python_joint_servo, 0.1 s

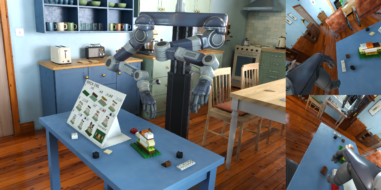R joints 92 43 -145 119 11 -47 21, 289 -81 110, 0 0 -100, 74 68 0, 46, tips 15 16 125, 23 77 126, 6 77 126, -10 40 66, -21 39 60. L joints -56 75 105 117 -33 -76 -80, 452 199 242, 0 0 -100, -98 17 0, 46, tips 15 -16 124, 24 -77 125, 7 -78 125, -10 -40 66, -22 -39 60. Torso joints 667. Base. Camera 1640 351 641, -90 -32 -28, -34 94 3
right.servo_j([1.609, 0.754, -2.536, 2.080, 0.187, -0.816, 0.366])
right.gripper.move(0.046)
right.move_thumb(0.015, 0.016, 0.125)
right.move_index(0.023, 0.077, 0.126)
right.move_middle(0.006, 0.077, 0.126)
right.move_ring(-0.010, 0.040, 0.066)
right.move_little(-0.021, 0.039, 0.060)
left.servo_j([-0.980, 1.304, 1.829, 2.040, -0.575, -1.322, -1.404])
left.gripper.move(0.046)
left.move_thumb(0.015, -0.016, 0.124)
left.move_index(0.024, -0.077, 0.125)
left.move_middle(0.007, -0.078, 0.125)
left.move_ring(-0.010, -0.040, 0.066)
left.move_little(-0.022, -0.039, 0.060)
torso.move(0.667)
base.move(0.000, 0.000, 0.000)

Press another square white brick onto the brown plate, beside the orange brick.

right.servo_j([1.611, 0.722, -2.555, 2.063, 0.081, -0.850, 0.510])
right.move_ring(-0.010, 0.041, 0.065)
left.servo_j([-0.979, 1.306, 1.827, 2.041, -0.579, -1.324, -1.403])
left.move_index(0.024, -0.078, 0.125)
left.move_little(-0.021, -0.039, 0.060)
torso.move(0.666)
